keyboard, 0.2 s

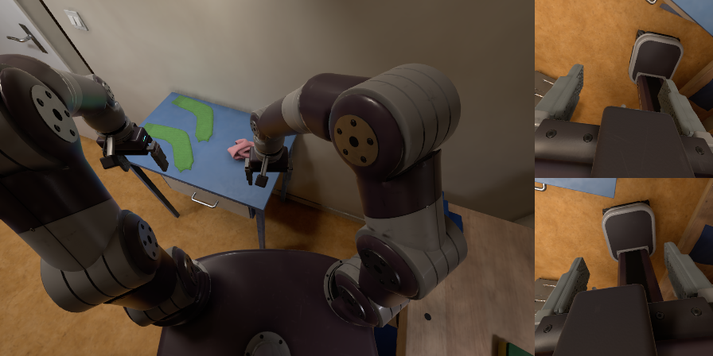R 4 552 340, 0 100 0, 100 0 0, 94. L -332 495 350, 0 100 0, 100 0 0, 94. Base. Head 0 58. Camera 1638, 0 85 53, 100 0 0

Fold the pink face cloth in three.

R> d2 r1 s2 L> d2 r1 s2 B 7 10 -0.9
